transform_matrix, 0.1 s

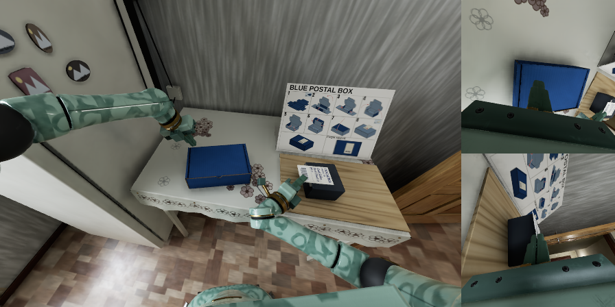R 446 -296 836, 56 -83 0, 0 -1 100, 0. L 619 94 888, 14 -34 -93, -10 -94 33, 0. Base. Head -6 49. Camera 157 -10 1336, 66 -6 -75, -10 -100 0
right matrix: 0.828 -0.003 0.560 0.446 0.560 -0.007 -0.828 -0.296 0.007 1.000 -0.004 0.836; gripper: 0.000
left matrix: 0.985 -0.095 0.144 0.619 -0.041 -0.940 -0.340 0.094 0.168 0.329 -0.929 0.888; gripper: 0.000
base: 0.000 0.000 0.000
head: -0.098 0.851

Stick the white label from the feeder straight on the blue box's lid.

right matrix: 0.826 -0.003 0.564 0.451 0.564 -0.009 -0.826 -0.267 0.008 1.000 -0.006 0.847
left matrix: 0.985 -0.095 0.144 0.619 -0.040 -0.939 -0.341 0.095 0.168 0.330 -0.929 0.887
base: 0.000 0.000 0.001
